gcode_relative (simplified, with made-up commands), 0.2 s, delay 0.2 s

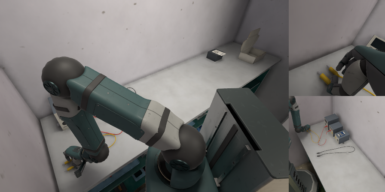R 516 -144 28, 36 10 -93, 76 -61 23, 7, tips 18 31 106, 18 63 108, 6 44 74. Base. Camera 189 206 758, -4 -75 -66, -100 5 1

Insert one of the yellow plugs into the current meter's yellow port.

G91 G1 X0.3 Y1.5 Z-8.5 A0.5 B0.7 C-0.2 S12.1
M100 (thumb) -0.5 -5.3 0.1
M100 (index) -1.8 9.2 0.1
